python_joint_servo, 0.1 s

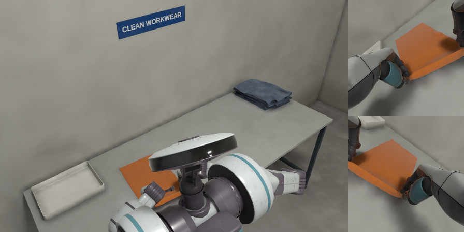R joints 10 57 -25 130 20 -70 53, 486 -289 867, -1 0 -100, 100 -5 -1, 0, tips 21 46 153, 34 62 155, 6 66 153. L joints 44 25 -69 120 7 -94 69, 498 -67 867, -1 0 -100, -100 5 1, 0, tips 19 -47 153, 29 -66 154, 6 -64 154. Torso joints 551. Base. Camera -426 368 2176, 68 -45 -58, -58 -81 -4
right.servo_j([0.169, 0.990, -0.444, 2.266, 0.347, -1.221, 0.927])
right.gripper.move(0.000)
right.move_thumb(0.021, 0.046, 0.153)
right.move_index(0.034, 0.062, 0.155)
right.move_middle(0.006, 0.066, 0.153)
left.servo_j([0.773, 0.428, -1.202, 2.098, 0.115, -1.646, 1.209])
left.gripper.move(0.000)
left.move_thumb(0.019, -0.047, 0.153)
left.move_index(0.029, -0.066, 0.154)
left.move_middle(0.006, -0.064, 0.154)
torso.move(0.551)
base.move(0.000, 0.000, 0.000)

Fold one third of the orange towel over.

right.servo_j([0.251, 0.980, -0.451, 2.246, 0.435, -1.285, 0.886])
right.move_thumb(0.025, 0.075, 0.142)
right.move_index(0.028, 0.044, 0.146)
right.move_middle(0.006, 0.058, 0.150)
left.servo_j([0.812, 0.414, -1.164, 2.076, 0.201, -1.670, 1.182])
left.move_thumb(0.025, -0.078, 0.141)
left.move_index(0.029, -0.049, 0.146)
left.move_middle(0.007, -0.056, 0.150)
